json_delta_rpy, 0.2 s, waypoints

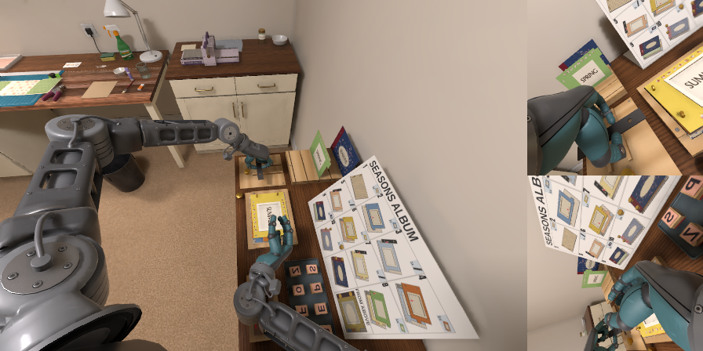R 400 200 125, 61 76 23, 66 -34 -67, 21, tips 15 29 125, 24 65 125, 6 65 125, -10 41 66. L 528 428 43, 1 0 -100, -79 61 -1, 9, tips 18 -30 107, 18 -62 108, 6 -45 63, -10 -43 56. Base. Head 48 55. Camera 209 54 686, 39 43 -82, 74 -67 0

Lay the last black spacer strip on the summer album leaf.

{"right": {"thumb": {"thumb_x": 0.3, "thumb_y": -0.2, "thumb_z": 0.0}, "index": {"index_x": 0.0, "index_y": 0.4, "index_z": 0.0}, "middle": {"middle_x": 0.0, "middle_y": 0.1, "middle_z": 0.3}, "ring": {"ring_x": 0.0, "ring_y": 0.0, "ring_z": 0.1}}, "left": {"position": {"x": -9.9, "y": -16.8, "z": 0.0}, "rotation": {"roll": 0.0, "pitch": 0.0, "yaw": -16.5}, "grip": 0.00, "thumb": {"thumb_x": -0.6, "thumb_y": -3.0, "thumb_z": -2.2}, "index": {"index_x": 0.9, "index_y": 4.5, "index_z": -1.6}, "middle": {"middle_x": 0.0, "middle_y": -0.1, "middle_z": 0.0}, "ring": {"ring_x": 0.0, "ring_y": -0.1, "ring_z": 0.0}}, "base": {"forward": 0.1, "left": 0.0, "turn_left": 0.0}}
